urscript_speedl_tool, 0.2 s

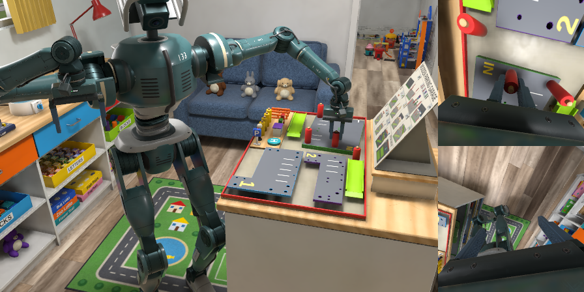R -396 453 1031, -1 100 0, -95 -1 -32, 110. L 446 727 1466, 0 100 -1, -94 1 34, 26. Base. Camera 800, -1 46 89, 100 3 0

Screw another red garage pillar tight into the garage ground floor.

speedl(in_tool([0.000, 0.000, 0.000, 0.00, 0.00, 0.00]), a=5) # right
rq_move(0) # right
speedl(in_tool([0.000, 0.000, 0.000, -0.02, 0.01, 2.00]), a=5) # left
rq_move(213) # left
set_base([0.000, 0.000, 0.00])
